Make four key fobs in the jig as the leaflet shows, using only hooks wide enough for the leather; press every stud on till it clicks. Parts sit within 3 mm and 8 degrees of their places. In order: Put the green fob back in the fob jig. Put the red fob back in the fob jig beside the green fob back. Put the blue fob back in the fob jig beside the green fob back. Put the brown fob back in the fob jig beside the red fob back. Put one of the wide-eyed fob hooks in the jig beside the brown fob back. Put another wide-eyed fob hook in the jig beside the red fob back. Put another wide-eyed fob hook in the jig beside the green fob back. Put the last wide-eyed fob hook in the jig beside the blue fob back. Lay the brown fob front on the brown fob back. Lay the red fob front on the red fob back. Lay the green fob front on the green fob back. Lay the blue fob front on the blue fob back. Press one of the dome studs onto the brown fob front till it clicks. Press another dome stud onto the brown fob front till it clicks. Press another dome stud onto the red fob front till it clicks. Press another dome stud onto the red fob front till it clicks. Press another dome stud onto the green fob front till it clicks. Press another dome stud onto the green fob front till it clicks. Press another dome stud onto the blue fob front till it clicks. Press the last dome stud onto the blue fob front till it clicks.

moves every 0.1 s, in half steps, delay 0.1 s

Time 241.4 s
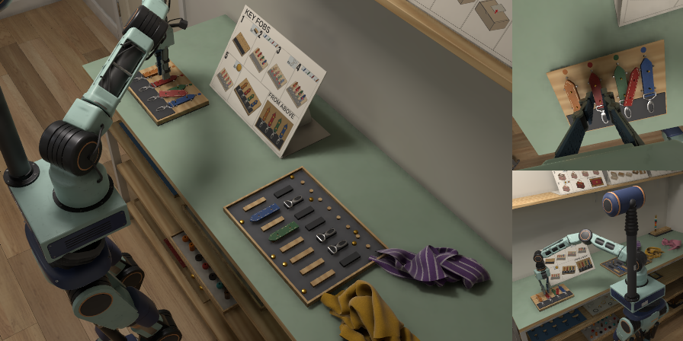C547 R426824673500600500555500417019e432729589

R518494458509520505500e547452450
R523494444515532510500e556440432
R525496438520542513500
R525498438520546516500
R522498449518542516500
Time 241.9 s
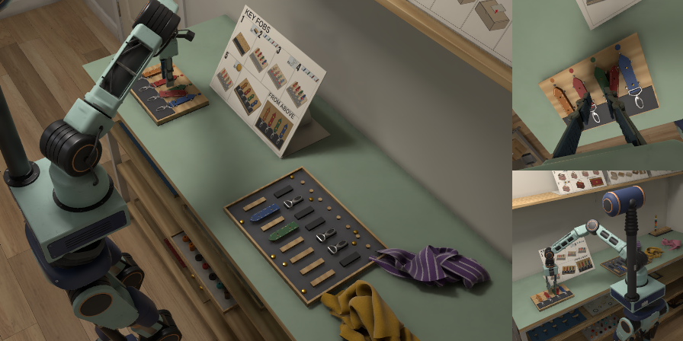C547 R431822661496599512535513407031e442714575

R516500464511528511500
R509500479505512507500
R505500491
hold
hold
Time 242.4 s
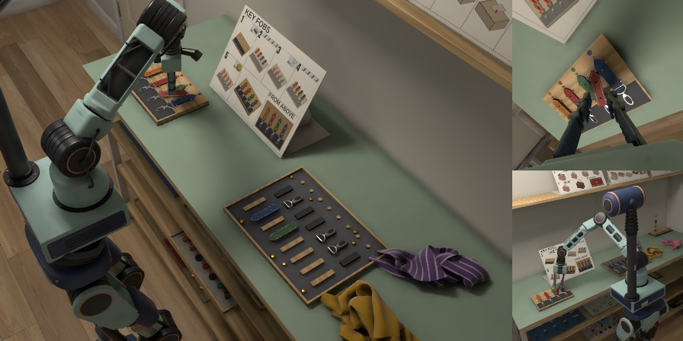C547 R435822652491597524513525404031e447706563

hold
hold
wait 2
R499508502495500493500
R498516503491498488500
R494524508495498491500
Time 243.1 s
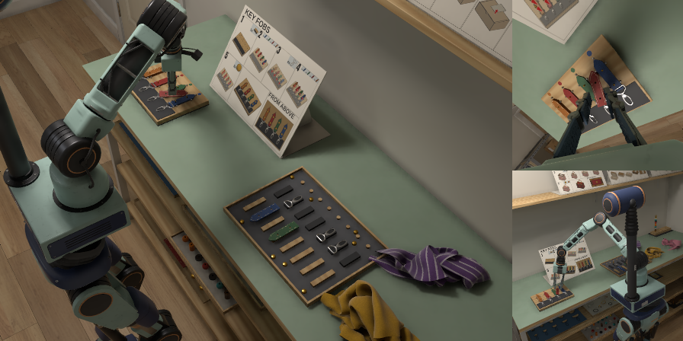C547 R435823652493597522513523404031e446707564

R495528506
R496524505
R500518503
R500508503
R499502502
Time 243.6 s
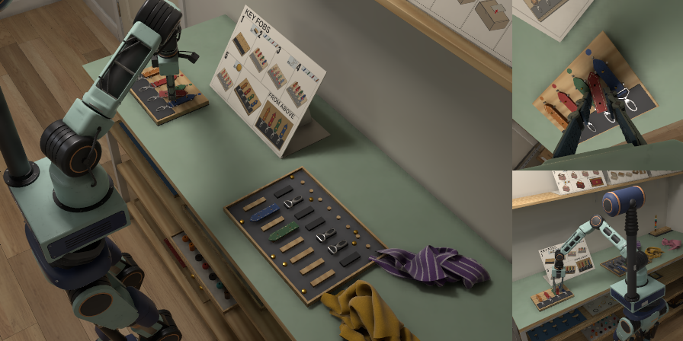C547 R434829654496598520515520403031e444710570

R497500500500500500483
hold
R500500500
hold
hold
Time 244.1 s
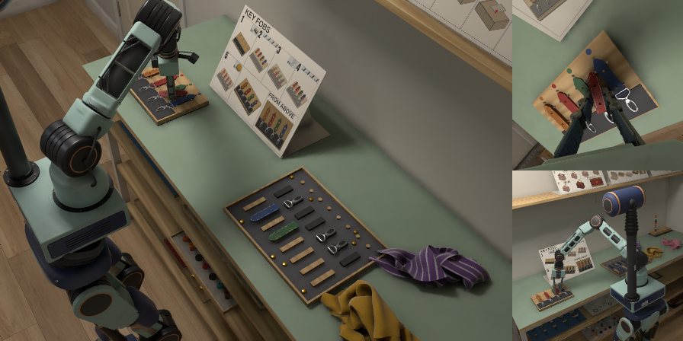C547 R434829654496598520515520403023e443710570

hold
R500494500
R500486500
R500474500
R500470500
R501474498
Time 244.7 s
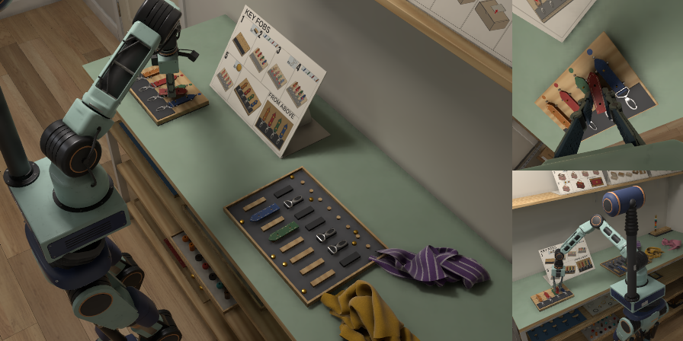C547 R434826654496598520515520403023e443708569

R500480500
R500488500
hold
hold
hold
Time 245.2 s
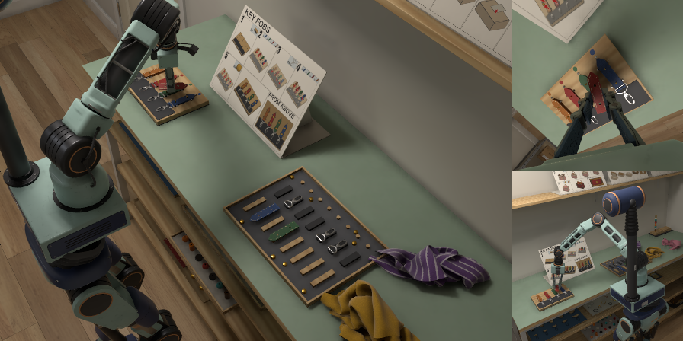C547 R434822654496598520515520403023e443706567

R495502509497488495500
R490504520491474488500
R479508537488466486500
R472510552488466486500
R468512561488464486500
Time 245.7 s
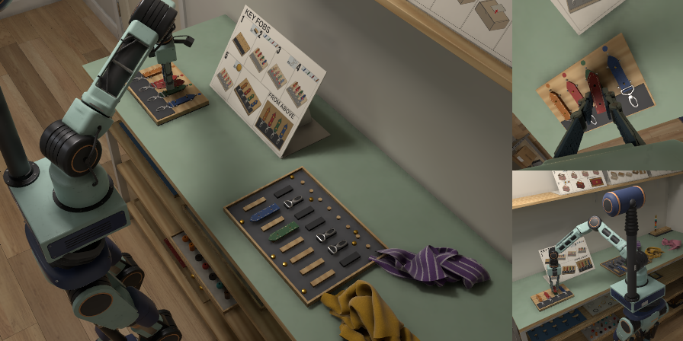C547 R431823660501599513534511407023e440710573

R469512559490466487500
R476508544493474489500
R485504529497486495500
hold
R498500503
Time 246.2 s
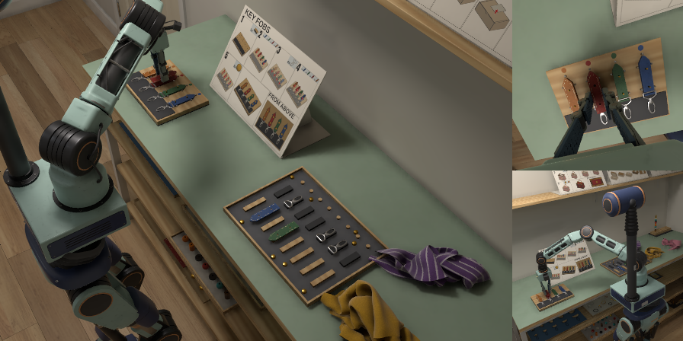C547 R425825672507600505555500416023e431723587

hold
R500500500
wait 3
R502504501
R502510501
R500514503
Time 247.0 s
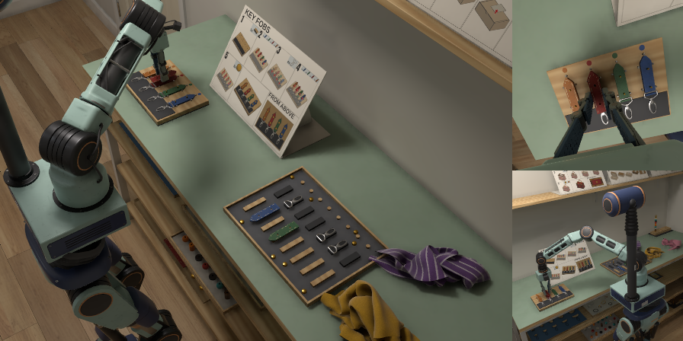C547 R425825672507600506555501416023e431723587

R500514503
R502512501
R503510500
hold
R500502500500500500515
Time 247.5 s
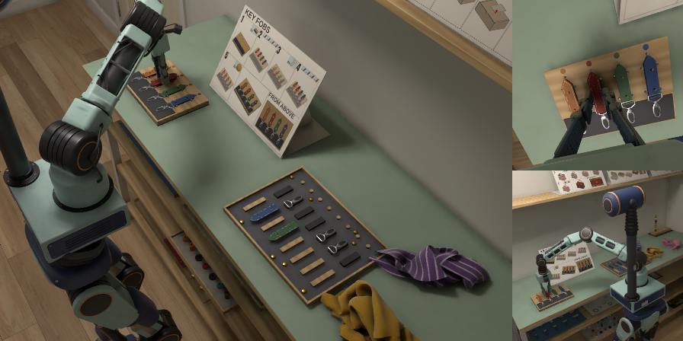C547 R425828672507600506555501416023e431725588

R500502500500500500510
hold
R500500500
hold
hold
R500490500
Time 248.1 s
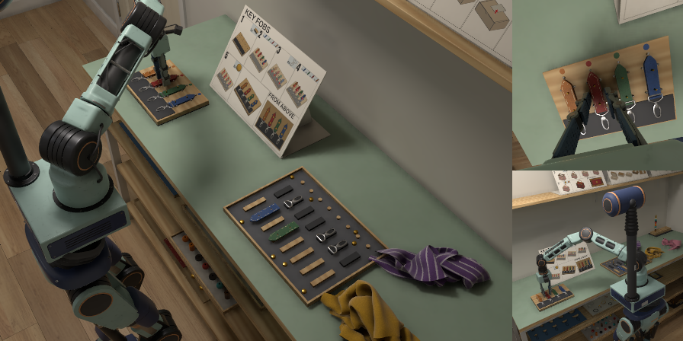C547 R425829672507600506555501416033e431726588

R501478498
R510462485500504500500
R520456468499512502503
R536470442500524503503
R546490422500536503503
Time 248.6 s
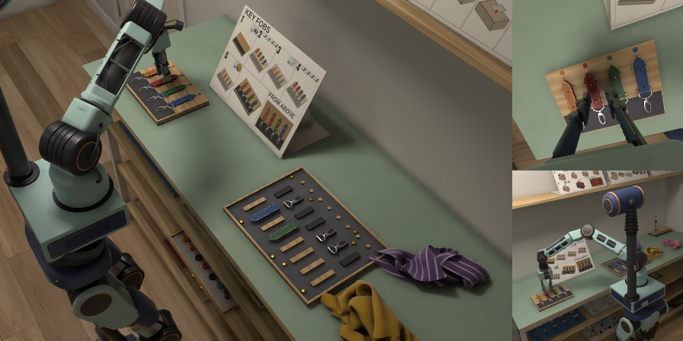C547 R427822669507600505551501414034e432719584

R555500411500546503495
R557502408502552504500
R557502405501556506500e528452435
R558502403499556504504
R560504404499556504500
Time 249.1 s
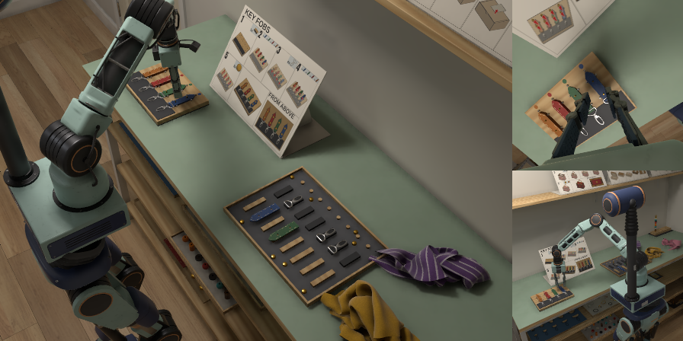C547 R441821645506600505510505401037e440704568

R558504406500556503500
R558502406500556503500
R557502405499556504500
R558502406499556504500
R560504404500556503500
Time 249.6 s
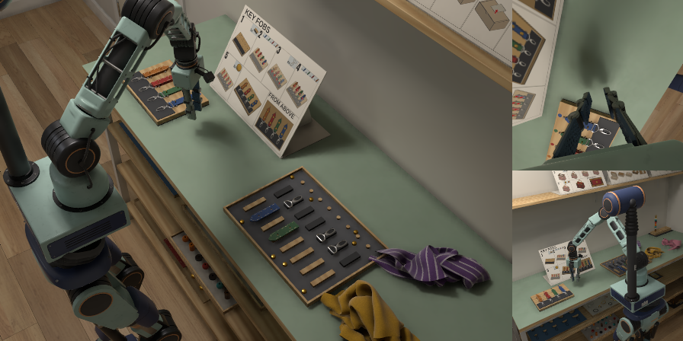C547 R456822619505600504458506409031e442694552

R558504406500556503500
R555502406500556503500
R558502406499556504500
R560502404498556503500
R558504406499556502500
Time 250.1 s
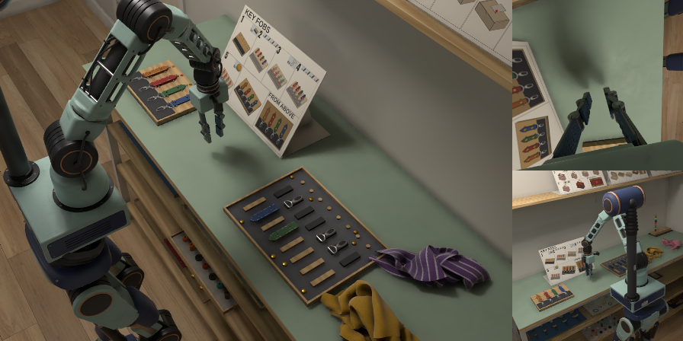C547 R472823592503600503418505443031e442688539

R557504408499554502500
R557504405499554502500
R558504406499556502500
R558502406499556502500
R558502406499556502500
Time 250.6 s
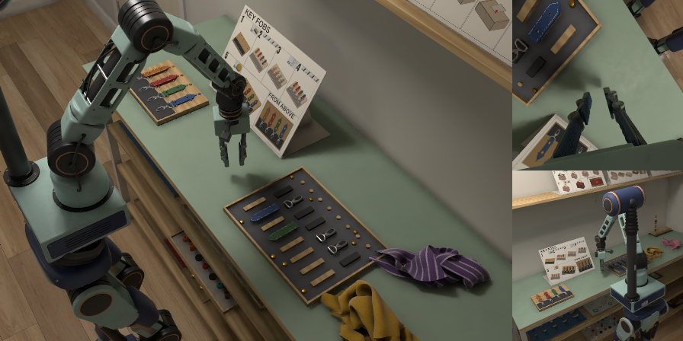C547 R487824566502600502400502493031e444686528

R555504406499554502500
R557504405499556502500
R560504404499556502500
R558504406499554502500
R558504406499554502500
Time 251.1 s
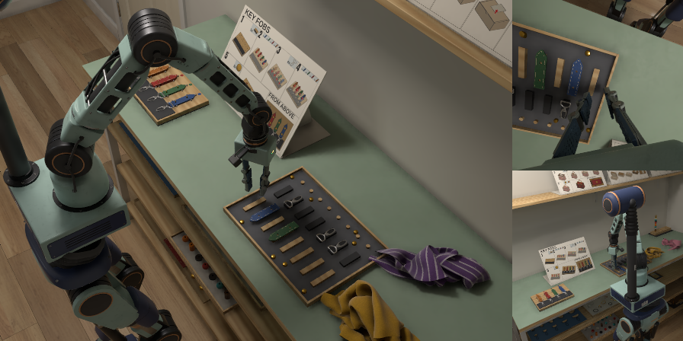C547 R503825540501600501410500545031e449689519

R557504408497554500500
R552504414497544500500
R544504428498532499500
R531502448498520499500
R519500469500510500500
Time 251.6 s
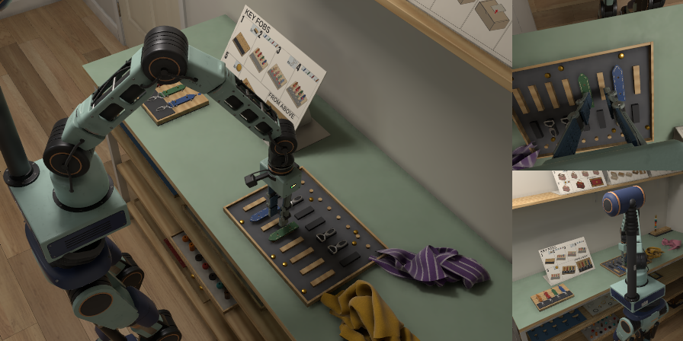C547 R517826516500600500438500578031e456694512

R510500487500504500500
hold
hold
hold
hold
